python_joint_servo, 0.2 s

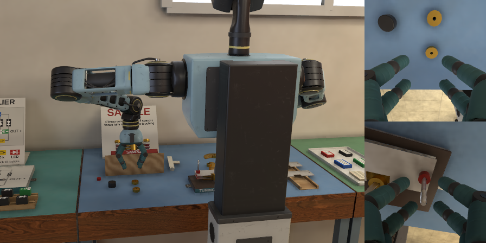R joints 65 36 -98 113 -113 80 -25, 340 -94 64, -8 -2 -100, 26 -97 0, 35, tips 19 -27 131, 19 24 131, -19 19 130, -19 -19 130. L joints 79 80 -107 127 -105 73 -40, 324 299 108, -9 0 -100, 0 -100 0, 40, tips 18 28 131, 19 -28 131, -19 -28 131, -19 28 131. Torso joints 757. Base. Camera -1119 403 666, 95 -19 -26, -19 -98 2
right.servo_j([1.141, 0.636, -1.708, 1.968, -1.973, 1.394, -0.439])
right.gripper.move(0.035)
right.move_thumb(0.019, -0.027, 0.131)
right.move_index(0.019, 0.024, 0.131)
right.move_middle(-0.019, 0.019, 0.130)
right.move_ring(-0.019, -0.019, 0.130)
left.servo_j([1.381, 1.392, -1.859, 2.218, -1.827, 1.272, -0.702])
left.gripper.move(0.040)
left.move_thumb(0.018, 0.028, 0.131)
left.move_index(0.019, -0.028, 0.131)
left.move_middle(-0.019, -0.028, 0.131)
left.move_ring(-0.019, 0.028, 0.131)
torso.move(0.757)
base.move(0.000, 0.000, 0.000)

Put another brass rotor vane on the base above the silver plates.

right.servo_j([1.193, 0.654, -1.663, 2.013, -1.905, 1.452, -0.438])
right.gripper.move(0.039)
right.move_thumb(0.019, -0.028, 0.131)
right.move_index(0.019, 0.028, 0.131)
right.move_middle(-0.019, 0.027, 0.131)
right.move_ring(-0.019, -0.028, 0.131)
left.gripper.move(0.041)
left.move_thumb(0.018, 0.029, 0.130)
